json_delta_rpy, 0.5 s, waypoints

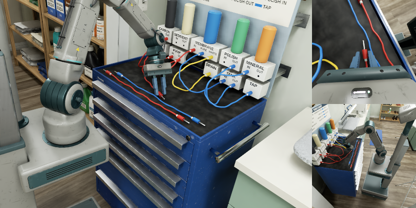R 467 -20 15, -12 -48 -87, -97 23 0, 24. Base. Camera -207 -839 588, 54 67 -51, 81 -58 8

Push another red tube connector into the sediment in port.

{"arm": {"position": {"x": -0.1, "y": 0.0, "z": -1.1}, "rotation": {"roll": -0.4, "pitch": -0.4, "yaw": 0.1}, "grip": 0.00}, "base": {"forward": 0.3, "left": 0.0, "turn_left": 0.0}}
